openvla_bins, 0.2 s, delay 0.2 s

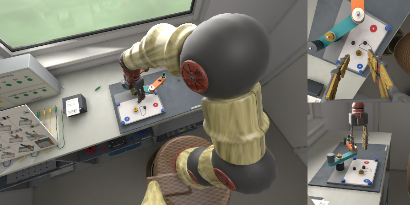R -95 -41 798, -1 45 89, 75 60 -29, 53. Camera 875, 0 -44 -90

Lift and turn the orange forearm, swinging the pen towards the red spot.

150 107 139 128 128 128 102
